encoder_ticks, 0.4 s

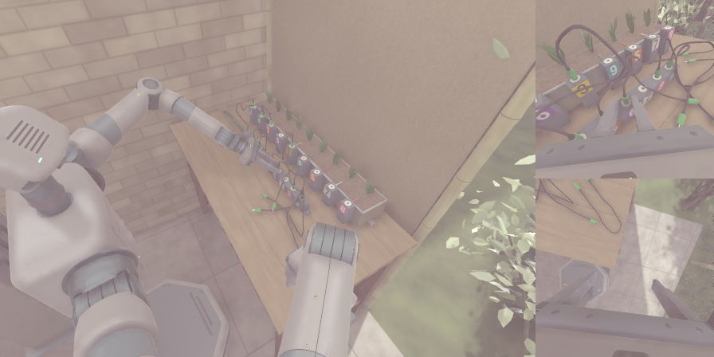R joints -4 116 16 123 -62 85 -144, 408 -445 259, 0 0 -100, 0 -100 0, 128. L joints 94 43 -116 104 -141 20 57, 736 113 63, 59 -55 -59, -68 -73 0, 31. Torso joints 629. Base. Camera 219 -554 885, 40 56 -73, 81 -59 -1
1999,3367,2227,3448,1337,3010,412,128,3115,2539,729,3235,447,2278,2693,31,629,0,0,2048

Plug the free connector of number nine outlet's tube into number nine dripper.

2002,3365,2225,3450,1336,3010,414,128,3118,2548,732,3248,445,2283,2691,31,630,0,0,2048
